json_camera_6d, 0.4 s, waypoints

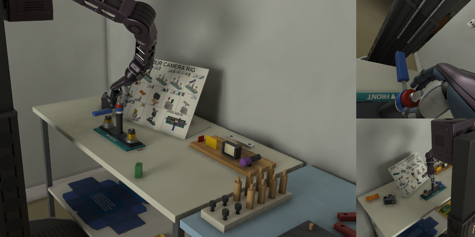R -235 -59 1574, -4 94 35, -100 -3 -3, 35, tips 12 16 104, 20 64 105, 6 63 105, -8 34 51, -18 33 46. Base. Camera 636, 3 -94 -34
{"arm": {"position": [-0.235, -0.059, 1.574], "rotation": [0.013, 0.348, -0.937, -0.999, -0.034, -0.027], "gripper": 0.035, "thumb": [0.012, 0.016, 0.104], "index": [0.020, 0.064, 0.105], "middle": [0.006, 0.063, 0.105], "ring": [-0.008, 0.034, 0.051], "little": [-0.018, 0.033, 0.046]}, "base": [0.000, 0.000, 0.000]}

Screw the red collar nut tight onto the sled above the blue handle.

{"arm": {"position": [-0.234, -0.059, 1.574], "rotation": [0.605, 0.292, -0.740, -0.795, 0.180, -0.579], "gripper": 0.025, "thumb": [0.012, 0.021, 0.104], "index": [0.020, 0.059, 0.105], "middle": [0.006, 0.059, 0.105], "ring": [-0.008, 0.034, 0.055], "little": [-0.018, 0.033, 0.050]}, "base": [0.000, 0.000, 0.000]}
